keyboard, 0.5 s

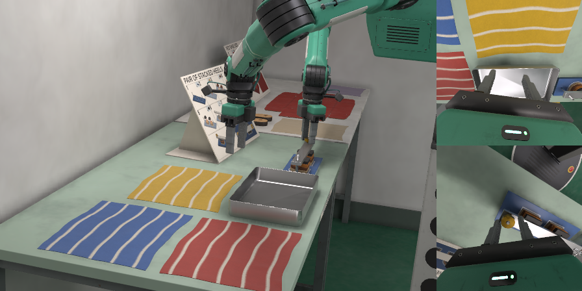R 332 532 2101, -1 100 0, 36 1 -93, 39. L 76 464 1701, 0 100 0, 46 0 89, 61. Base. Camera 614, 2 26 96, 100 -6 0

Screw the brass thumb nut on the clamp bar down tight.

R> d2 f1 w2 q8
